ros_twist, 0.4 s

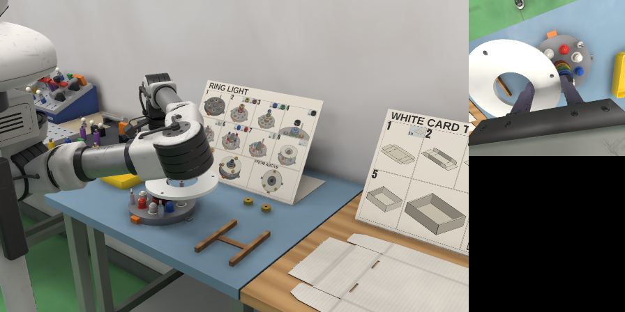R 598 -34 130, 1 0 -100, 7 100 0, 52. Base. Camera -219 -927 668, 72 58 -38, 62 -78 -2

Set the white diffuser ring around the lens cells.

twist: {linear: {x: -0.032, y: 0.132, z: 0.037}, angular: {x: -0.02, y: 0.01, z: 0.94}}
gripper: {position: 0.042}
cmd_vel: {linear: {x: 0.000, y: 0.000}, angular: {z: 0.000}}
